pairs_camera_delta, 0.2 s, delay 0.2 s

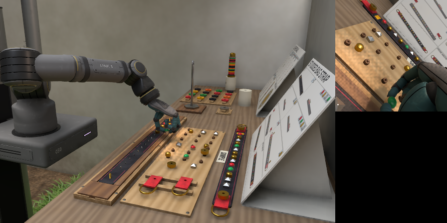R 0 70 939, -1 96 29, 95 10 -30, 4, tips 15 26 91, 15 48 92, 5 37 56. Base. Camera 1140, 1 -96 -28

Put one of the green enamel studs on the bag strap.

position x=-42 y=+0 z=+1 rotation rx=+0.0 ry=-0.1 rz=+0.2 grip=-4 thumb thumb_x=+0 thumb_y=+2 thumb_z=-1 index index_x=+0 index_y=-2 index_z=-1 middle middle_x=+0 middle_y=+0 middle_z=-1 | base forward=+0 left=+0 turn_left=+0.0
